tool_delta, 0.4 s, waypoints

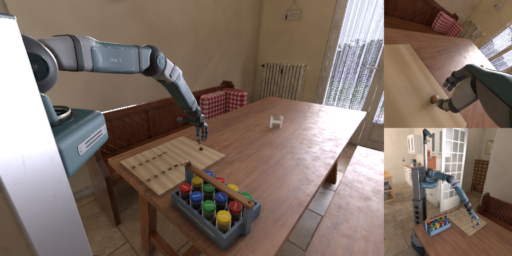R 44 491 991, 0 100 0, 52 0 85, 32, tips 15 23 125, 24 70 125, 6 71 125. Base. Camera 1303, -1 39 92, 100 2 0

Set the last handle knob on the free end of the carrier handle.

R500496545500500500499t500500500i501500500 B500500500
